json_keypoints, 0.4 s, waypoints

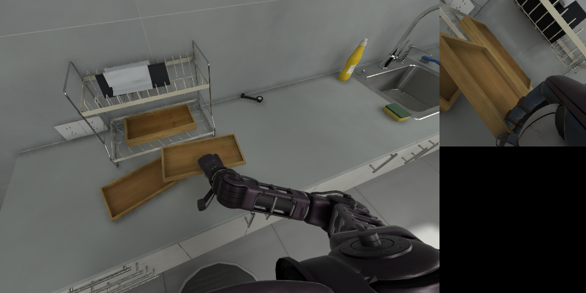R 442 -64 902, 37 0 -93, 90 25 36, 1, tips 14 30 103, 17 45 106, 2 42 104, -11 40 102, -24 41 92. Base. Head -16 52. Camera 123 -23 1438, 59 -17 -79, -27 -96 0
{"arm": {"points": [397.0, -63.9, 1013.2, 432.3, -66.9, 898.1, 451.3, -61.6, 905.7], "thumb": [13.9, 30.0, 103.4], "index": [17.4, 45.3, 105.7], "middle": [2.2, 42.2, 104.3], "ring": [-10.7, 39.6, 102.1], "little": [-23.6, 40.5, 91.6]}, "base": [0.0, 0.0, 0.000], "head": [-0.276, 0.909]}

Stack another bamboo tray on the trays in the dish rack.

{"arm": {"points": [447.1, 23.3, 1037.1, 484.9, 25.8, 922.8, 502.1, 32.8, 930.4], "thumb": [13.2, 54.2, 92.4], "index": [16.1, 25.4, 95.7], "middle": [3.9, 34.4, 99.4], "ring": [-9.2, 35.3, 99.6], "little": [-23.5, 40.5, 91.6]}, "base": [0.0, -0.1, 0.000]}
